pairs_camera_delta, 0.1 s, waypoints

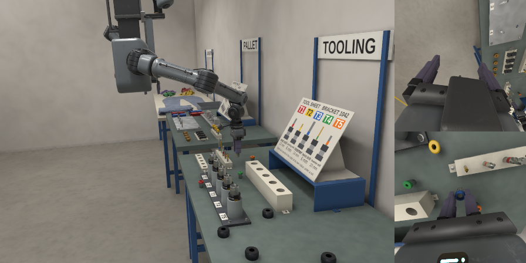R 216 100 1702, 6 97 25, -17 -23 96, 24. L -336 -290 2353, 6 97 25, 96 1 -26, 94. Base. Camera 1446, -5 -97 -25

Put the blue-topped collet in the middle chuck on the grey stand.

R: position x=-5 y=-17 z=-29 rotation rx=+0.1 ry=-0.4 rz=+0.1 grip=-24 | L: position x=-1 y=+0 z=+0 | base forward=+0 left=-1 turn_left=+0.0
